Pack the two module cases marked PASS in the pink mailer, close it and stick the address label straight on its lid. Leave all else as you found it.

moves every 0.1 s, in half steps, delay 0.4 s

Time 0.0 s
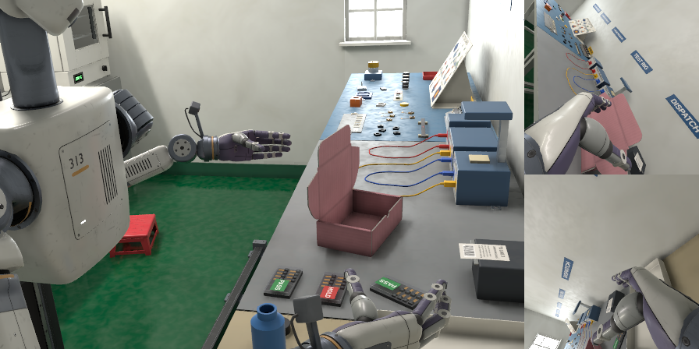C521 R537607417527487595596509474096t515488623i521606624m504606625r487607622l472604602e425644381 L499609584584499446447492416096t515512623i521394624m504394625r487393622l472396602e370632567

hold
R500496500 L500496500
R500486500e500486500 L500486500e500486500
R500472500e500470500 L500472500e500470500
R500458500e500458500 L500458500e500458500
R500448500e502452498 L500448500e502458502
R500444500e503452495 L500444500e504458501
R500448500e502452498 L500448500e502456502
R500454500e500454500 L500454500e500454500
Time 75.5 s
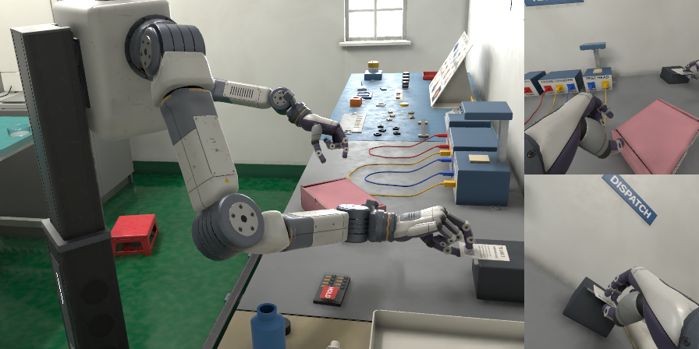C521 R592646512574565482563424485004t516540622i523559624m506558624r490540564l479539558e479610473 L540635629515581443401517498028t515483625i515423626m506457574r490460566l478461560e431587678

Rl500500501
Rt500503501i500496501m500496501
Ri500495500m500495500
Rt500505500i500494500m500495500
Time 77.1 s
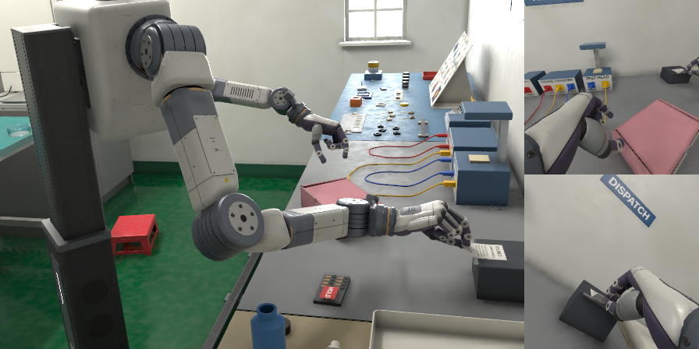C521 R590640512574565482563424485000t515542624i524552625m506553625r490540563l479539557e478609471 L540635629515581443401516498028t515483625i515423626m506457574r490460566l478461560e431587678

R439470584500476500500e490496492
R437478592500476500500r500501498l500501498e491506504
R436484599500478500500e489516517
R438488598500480500500e492522527
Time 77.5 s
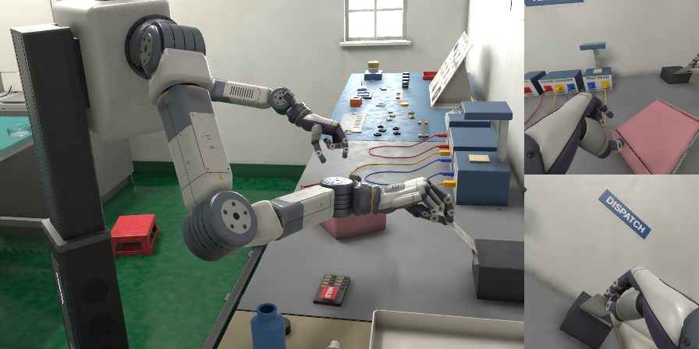C521 R579629524576564490564424492000t515542624i524552625m506553625r491540559l479540554e475606466 L540635629515581443401517498028t515483625i515423626m506457574r490460566l478461560e431587678

R440492598502482500500r499501499l500501499e491526533
R439494600502482500500e490530539
R441496602500482500500e492532545
R442500604500482500500r500502499l500500499e491534551
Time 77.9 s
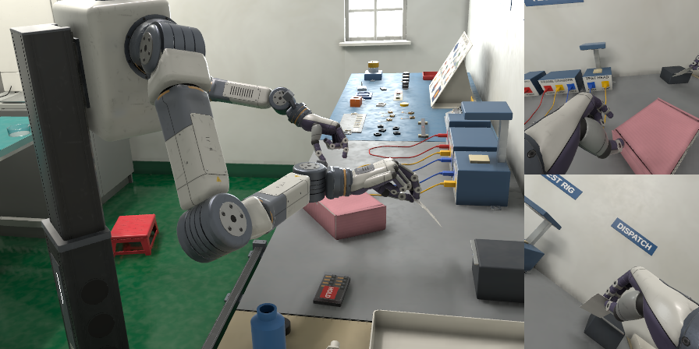C521 R567626544576565501565424502000t515542624i524552625m506553625r491541557l479541552e473609469 L540635629515581443401517498028t515483625i515423626m506457574r490460566l478461560e431587678

R442502604500484500500e490532556
R443504601500484500500e489530558
R443504601500484500500e489528560
R445508601500482500500e491526559
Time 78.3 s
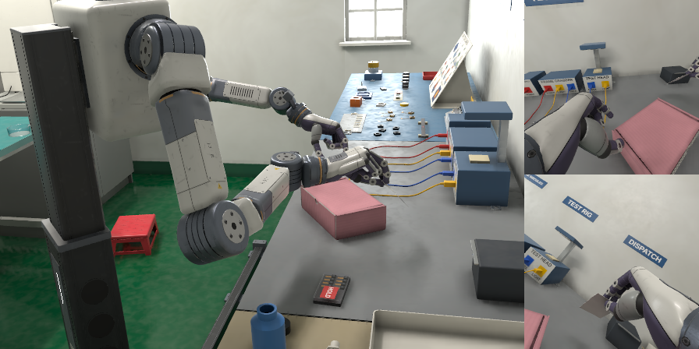C521 R555626565576564510564423509000t515542624i524552625m506553625r490542556l478542551e471615478 L540635629515581443401516498028t515483625i515423626m506457574r490460566l478461560e431587678

R450510594500482500500e494522553
R458510577502482500500e497514542
R473510551502486502500
R486506528 L500500500
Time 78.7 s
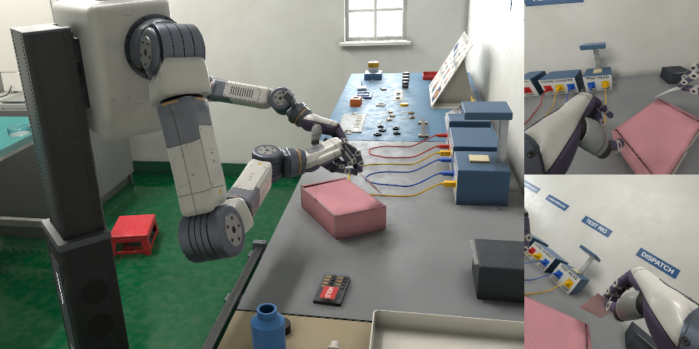C521 R544626583575564517562423515000t515542624i524552625m506553625r490543556l478542551e469621491 L540635629515581443401516498028t515483625i515423626m506457574r490460566l478461560e431587678

R492504512500496500500
hold
hold
Rt501513495i498492497
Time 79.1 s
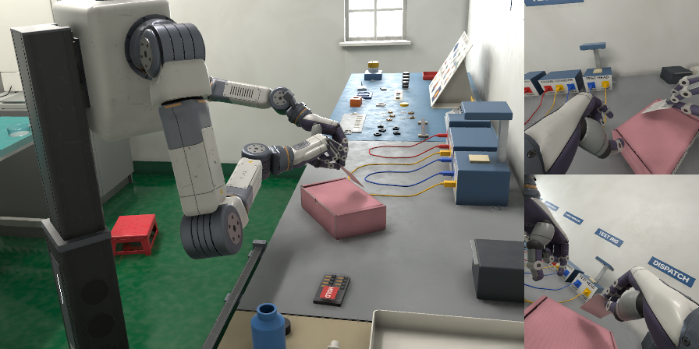C521 R538628595572564525561423520000t515542624i524552625m506553625r490543556l478542551e469623497 L540635629515581443401517498028t515483625i515423626m506457574r490460566l478461560e431587678

hold
hold
R500508500
R500516500
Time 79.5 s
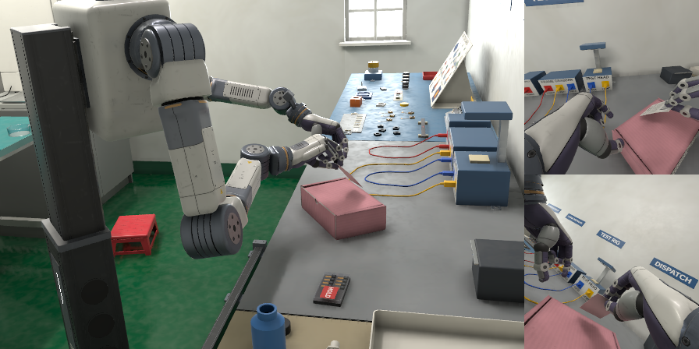C521 R538628596573564525561423521000t515542624i524552625m506553625r490543556l478542551e469623497 L540635629515581443401517498028t515483625i515423626m506457574r490460566l478461560e431587678

R498530500498500502500 L502500498
R498538498 L503502493
R493542497497500507500 L510506481
R489540496498500509500 L517508467
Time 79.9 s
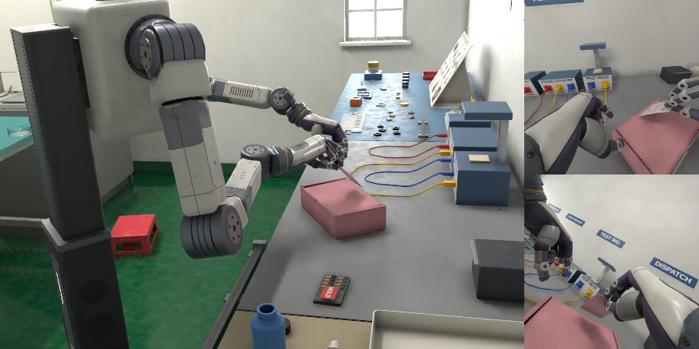C521 R538630596573564525561423521000t515542624i524552626m506553625r490543556l478542551e468623497 L540635629515581443401517498028t515483625i515423626m506457574r490460566l478461560e431587678

R489534496497500513500 L524512453
R489530496495500513500 L529514446
R491526496495500513500 L530516444
R491524496495500513500 L532514443
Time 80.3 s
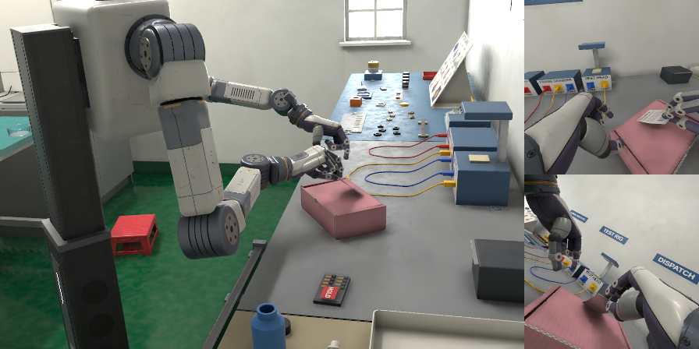C521 R536638595570567524564426522000t515542624i524552626m506553625r490543556l478542551e467624497 L542636626515581443401516498028t515483625i515423626m506457574r490460566l478461560e433588676

R493518497496500511500e505498497 L530514444e539504464
R496512499497500507500e508498498 L530514444
Re504500499 L531514446
L527514449
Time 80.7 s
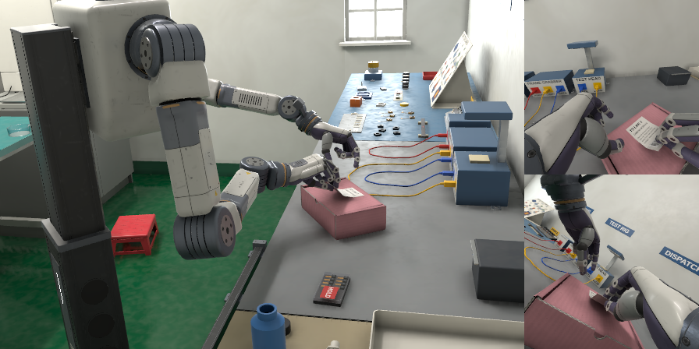C521 R534644594563574522570433524000t515542624i524552626m506553625r490543556l478542551e465624497 L548639615514581443401516498028t515483625i515423626m506457574r490460566l478461560e440590669

L518510463
L511506477
L508504490
L503502495
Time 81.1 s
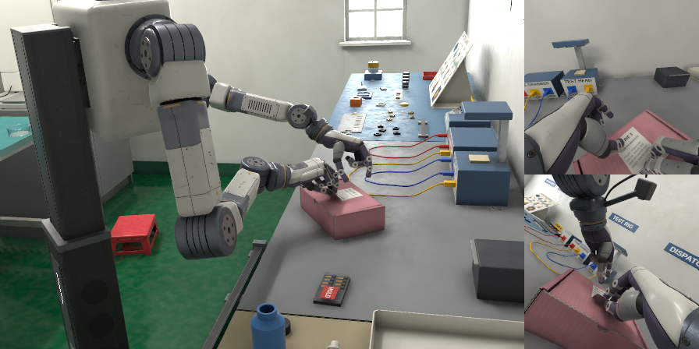C521 R534645594561576521572435525000t514542624i524552626m506553625r490543556l478542551e466624497 L554642603514581443401516498028t515483625i515423626m506457574r490460566l478461560e448591661

L502500498
hold
hold
L482504494
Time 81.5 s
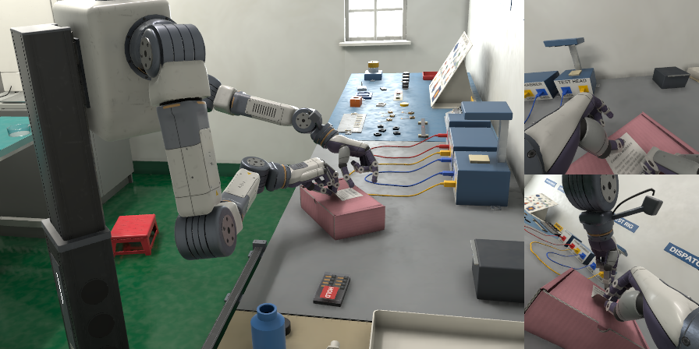C521 R534645594561576521572435525000t514542624i524552626m506553625r490543556l478542551e466624497 L555643600515581443401516498028t515483625i515423626m506457574r490460566l478461560e450591658

L467510489
L469516491
L485516495
L495516497
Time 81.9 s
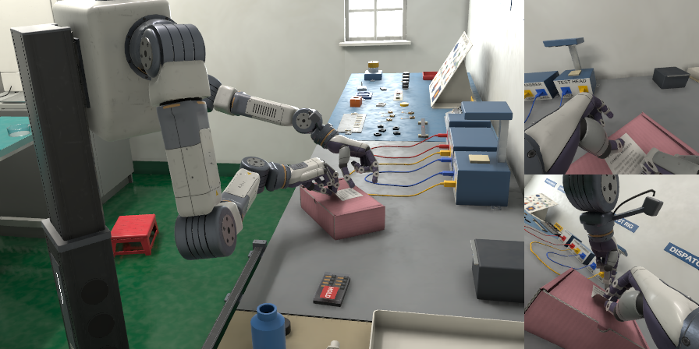C521 R534645594561576521572435525000t514542624i524552626m506553625r490543556l478542551e466624497 L555643600515581443401517498028t515483625i515423626m506457574r490460566l478461560e449592658

L500516498
L500512500
hold
hold
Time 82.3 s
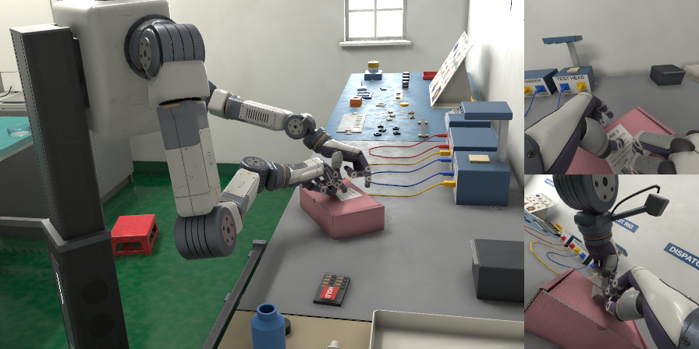C521 R533645594561576521572435525000t514542624i524552626m506553625r490543556l478542551e466624496 L550646599515581443401517498028t515483625i515423626m506457574r490460566l478461560e446594659

Lt496501500
hold
hold
Rt500507497i499496498m500496498 Lt495501500
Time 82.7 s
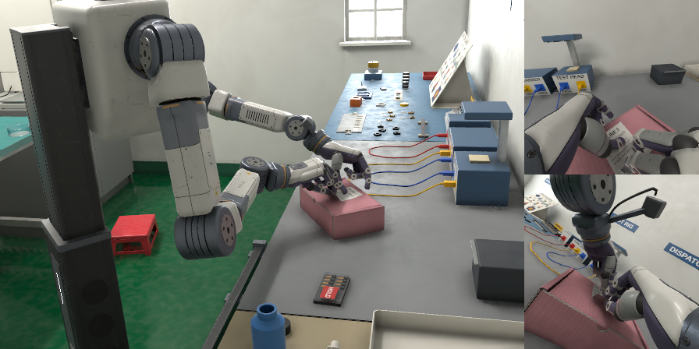C521 R533645594561576521572435525000t514542624i524552626m506552625r490543556l478542551e466624496 L550646599515581443401516498027t517482625i515423626m506457574r490460566l478461560e446594659

Rt500501500i500499500m500499500
Rt500498500i500502500m500502500
Rt500496500i500505500m500505500 Lt494502499
Rt500492500i501511501m500508500r500499502l500499501
Rt501491500i500508500r500497503l501498505
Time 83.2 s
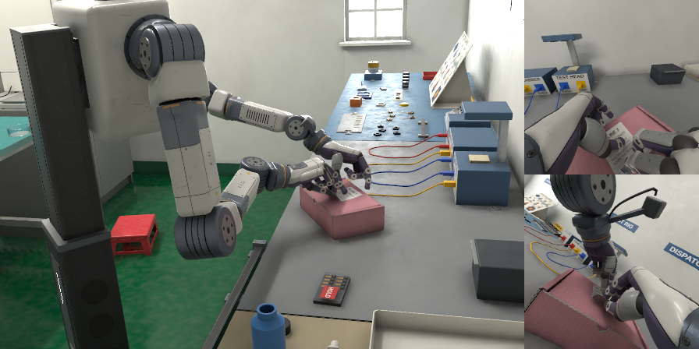C521 R533645594561576521572435525000t514541624i525552626m506553625r490543556l478542551e466624496 L550646599514581443401516498027t517482625i515423626m506457574r490460566l478461560e446594659

Rt501492500r500498506l500499504 Lt494502500
Rt501494500r500499504l501498504
R500500500499498504500i499500500l501499504 L498508500t493501500
R498498500497498507500r500500502l501499504
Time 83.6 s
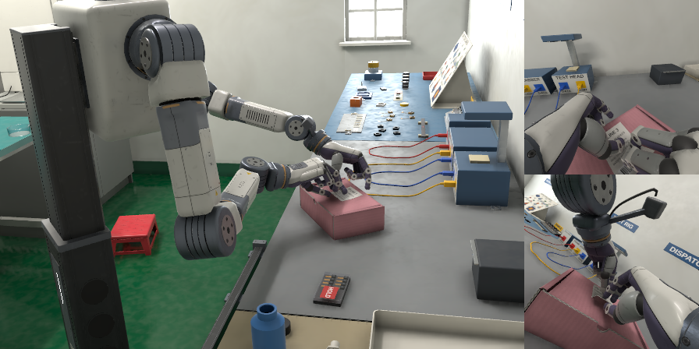C521 R533645594561576521572435525012t514533624i525561626m506560625r490541558l478540552e466624497 L551646598515581443401516498028t516483624i515423626m506457574r490460566l478461560e446594659

R496498499496500509500t501498501r500500502
R496498499496500511500r500500502 L498510502
R494498499495500515500r500500502
R494498499495500515500t500500501r500500502l500500501
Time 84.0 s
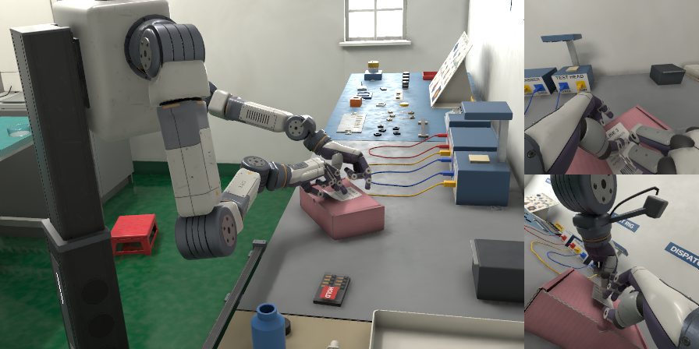C521 R534645594559578521574438526017t515529624i524561626m506561625r490540563l479539558e466624496 L551646598515581443401516498028t516483624i515423626m506457574r490460566l478461560e446594659

R494498499495500513500t500503500r500500502 Lt493502501
R491498498496500511500
R488498494496500509500
R484496493497500507500t499502500
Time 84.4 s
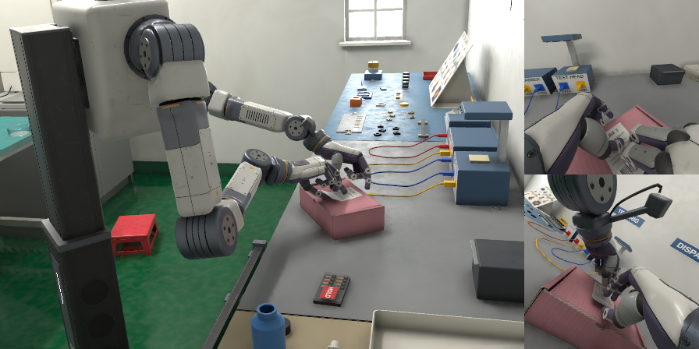C521 R532645594552583518579445527018t516528625i523561626m506561625r490540565l479539559e466624497 L550646598515581443401516498027t516482624i515423626m506457574r490460566l478461560e446594659

R482494492497500505500 L498502502
R478490493499500504500 L499488506t492503499
R478486493499500506500 L496468530
R478482495499500506500 L494452563t498502499e482466549
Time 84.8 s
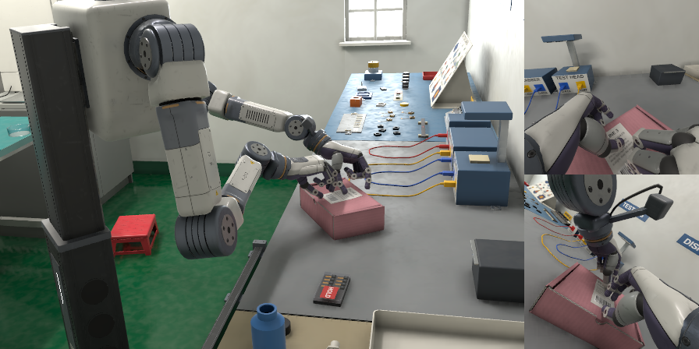C521 R529644593546587516582451529014t515532625i523561626m506561625r490540566l479539560e466624497 L550646598515581443401516498027t515482625i515423626m506457574r490460566l478461560e446594659

R483484496 L486448593t505499500
R489488498 L482456602t506498500
R496494499 L484470584t505498500
L493484543
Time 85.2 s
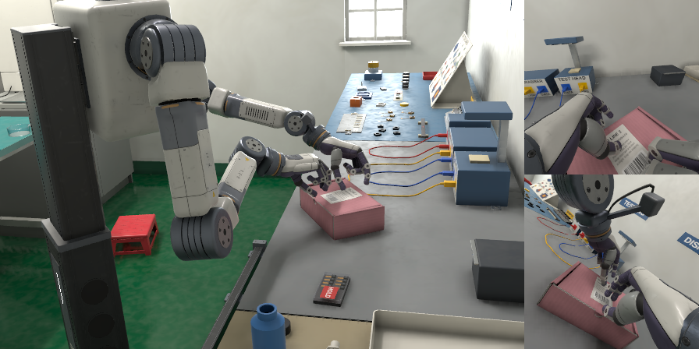C521 R524641591543589516584454529014t515532625i523561626m506561625r490540566l479539560e464624496 L550639607515581444401517498030t509485624i515423626m506457574r490460566l478461560e444591664

hold
L502500498t501500500
hold
hold
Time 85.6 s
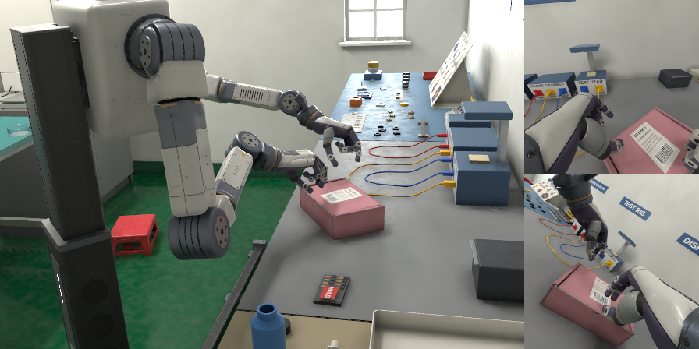C521 R523640591543589515584454529014t515532625i523561626m506561625r490540566l479539560e463623496 L547634620515581443401517498028t514483624i515423626m506457574r490460566l478461560e439586673

hold
L500500502
hold
hold
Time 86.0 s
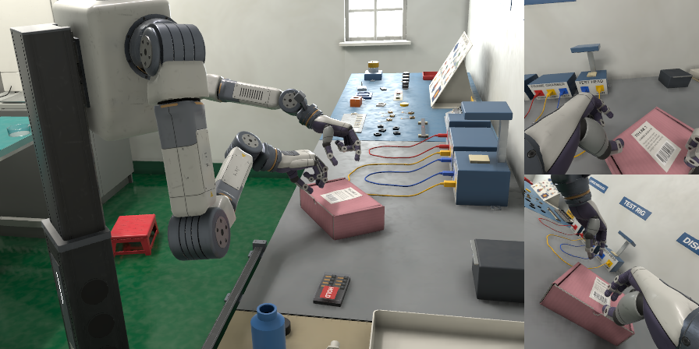C521 R523640591543589515584454529014t515532625i523561626m506561625r490540566l479539560e463623496 L547634620515581443401516498028t515483624i515423626m506457574r490460566l478461560e439587673

hold
Rt504501500i501505501m501501500
Rt527512497i503524501m501515504r500499505l500500501 L500502500
Rt546530484i504556492m501548504r498509535l500500514
Rt545547468i502565480m499574489r493551554l493523540
Rt521554458i500552474m497567479r493595532l481566536
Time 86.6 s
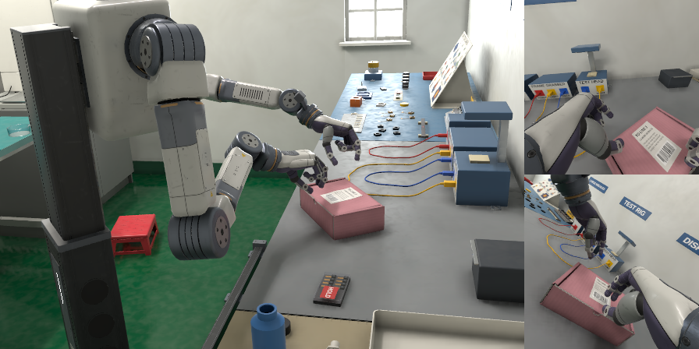C521 R523640591543589515584454529014t515533625i524562626m506561625r490540566l479539560e463623496 L547634620515581443401517498028t515483624i515423626m506457574r490460566l478461560e439586673

Rt498544463i499529478m497544475r495589501l481577513
Rt492525478r498556477l486561486
Rt494510490i500506494m500508492
Rt494504498i500503497m500504495r499509492l501508492
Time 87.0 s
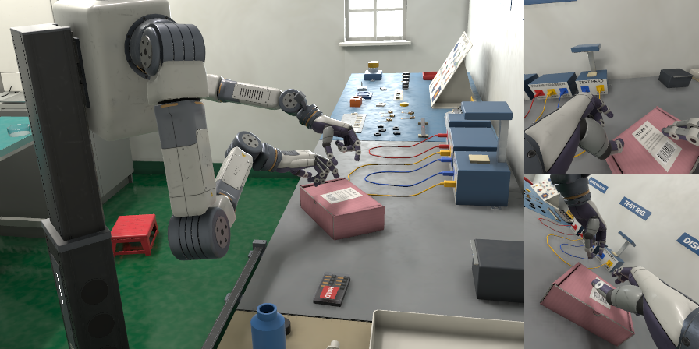C521 R523640591543589515584454529036t569585589i527634606m505639615r483609620l467579605e463623496 L547634620515581443401517498028t515483624i515423626m506457574r490460566l478461560e439587673

R502510502499500504500t494502500m500502497l501502497 L495498503t500512500i500488500
R506530509498502509500l501502498 L488496511t500513500i500487500
R512556516497502515500l500502497 L472492523
R515578521497502521500l500502497e516506525 L455486537
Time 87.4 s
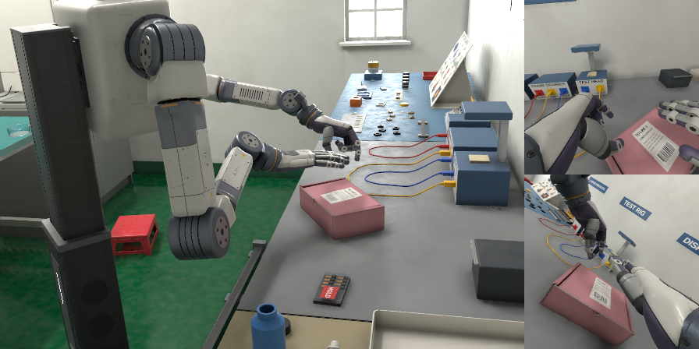C521 R523640591543589515584454529030t560602574i527643597m504652604r482643599l459622587e463623496 L547634620515581443401517498028t515483624i515423626m506457574r490460566l478461560e439587673

R515580519497500521500l500502498 L443482546
R509562514497500515500t500501500r500500499l500501499 L439480549e440484542
R503546505 L446484541e446484535
R500536500r501500500l500499501 L462488529e460488523
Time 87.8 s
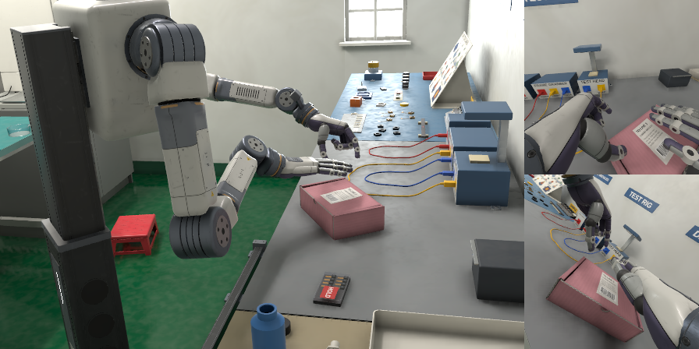C521 R525651593534593513588463529030t555603574i527644597m504653602r482645598l460622586e464624499 L542633624515581444401517498047t515495624i515411626m506456574r490460566l478461560e433586677

R500530498 L479494515e478494513
R500520500t501500500
R500504500r500499501 L498500502
R500486498r500498502
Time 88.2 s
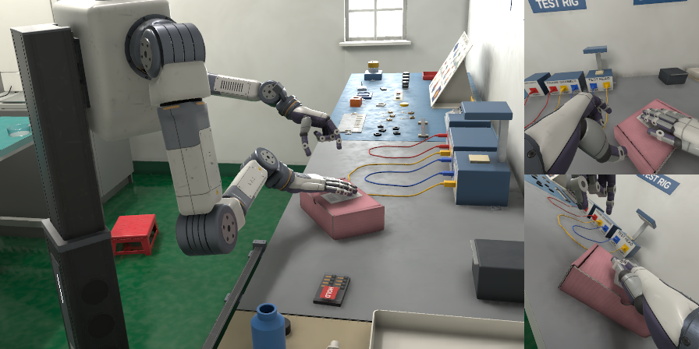C521 R526662595528595512590469530030t555604574i527644597m504655600r482646597l460623585e465625502 L531629633515581444401517498047t515496624i515411626m506456574r490460566l478461560e423583684

R487478495i500498502m500497504r500498502
R462482486i500499501
R453500484500500502500t499500500 L500500498
R469520489m500500499
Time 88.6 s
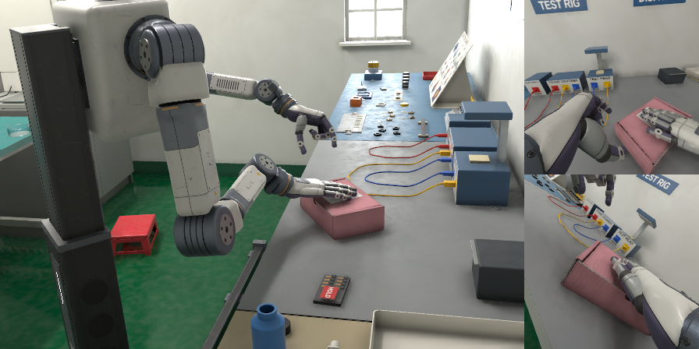C521 R526662595529595512590469529031t556604574i527644596m504655600r483646597l460623585e465625501 L530629633515581443401517498047t515496624i515411626m506456574r490460566l478461560e422583685

R491528496
R500522500
R500504500m500499502
R500486500m500499502e510498500
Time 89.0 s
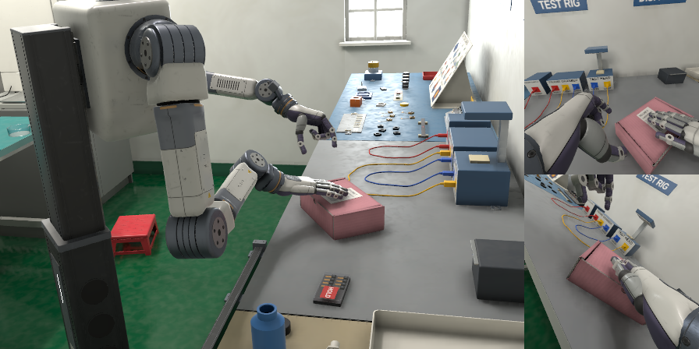C521 R519662593528595513591469529030t555604574i526643597m504654601r483645597l460623585e460625499 L530629633515581443401517498047t515496624i515411626m506456574r490460566l478461560e422583685

R487478495m500498503
R464482488m500498503
R456500486m500499501
R469522491
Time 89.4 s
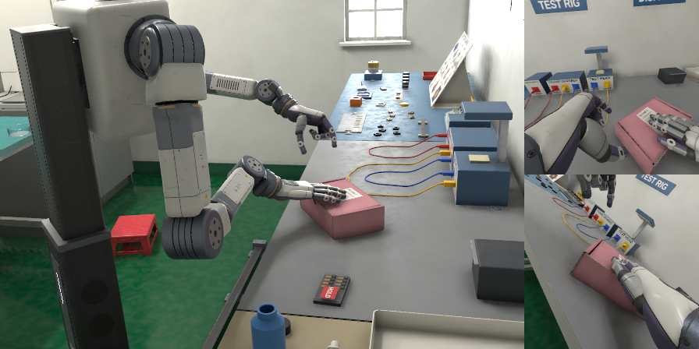C521 R519662593529595513590469529030t555604574i526644596m504655600r483645597l460623585e460625498 L530629633515581443401517498047t515496624i515411626m506456574r490460566l478461560e422583684

R489528496
R500522500
R500506500
R500494498
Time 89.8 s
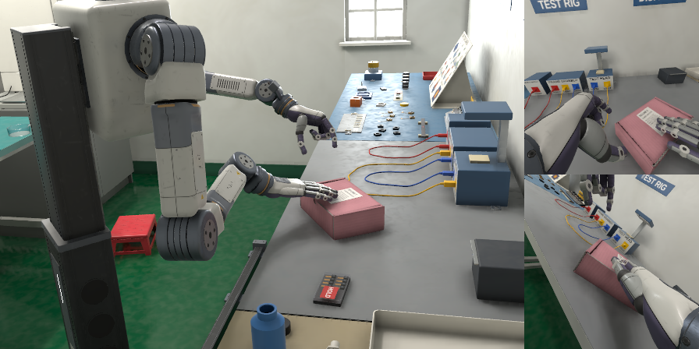C521 R512661590528595513591470529029t555604574i526643597m504653602r483645597l460623585e456624495 L530629633515581443401517498047t515496624i515411626m506456574r490460566l478461560e422583684

R497474495m500497503
R489452488m500497504r500498502e501496487
R478436476m500499501r500500501e495492477
R465428463e486488464
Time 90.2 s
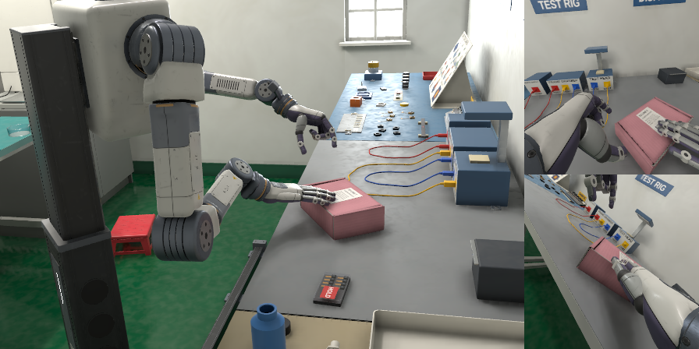C521 R512662590528595513590469529030t555604574i526643597m504654600r483645597l460623585e455624495 L531629633515581443401517498047t515496624i515411626m506456574r490460566l478461560e422583684

R462428449m500501499
R465430444r500501499
R475440446r500502498
R484456456
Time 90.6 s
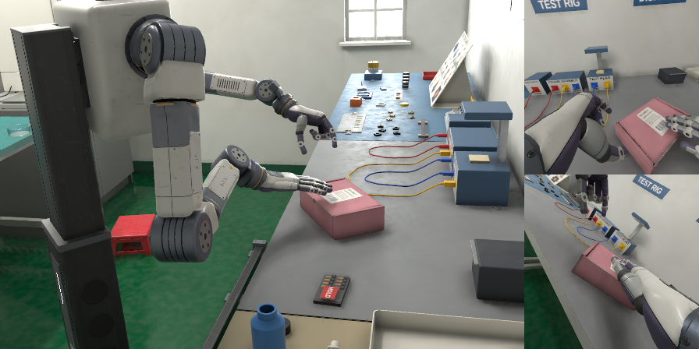C521 R506649585528595513591470529029t555604574i526643597m504653602r483645598l460623585e454622491 L531629633515581443401517498047t515496624i515411626m506456574r490460566l478461560e422583684

R493474471
hold
hold
hold
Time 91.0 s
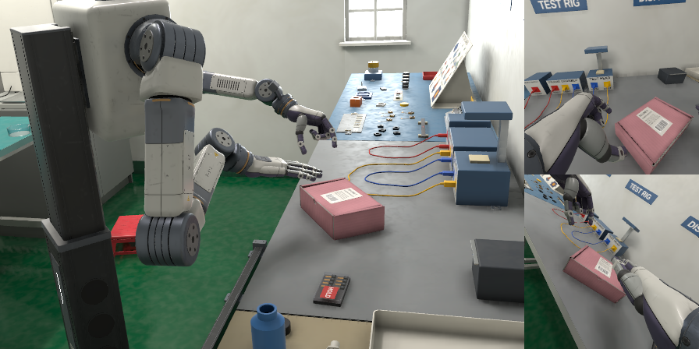C521 R502638575528595513591470529030t555604574i526643597m504654602r483646597l460623585e450618481 L530629633515581443401517498047t515496624i515411626m506456574r490460566l478461560e422583684

R500500500
hold
hold
hold
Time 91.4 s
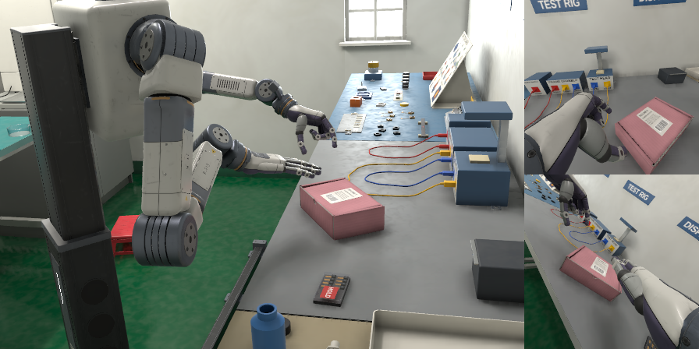C521 R502637574528595513591470529029t555604574i526643597m504654602r483646597l460623585e450618480 L531629633515581443401517498047t515496624i515411626m506456574r490460566l478461560e422583684

hold
hold
hold
hold
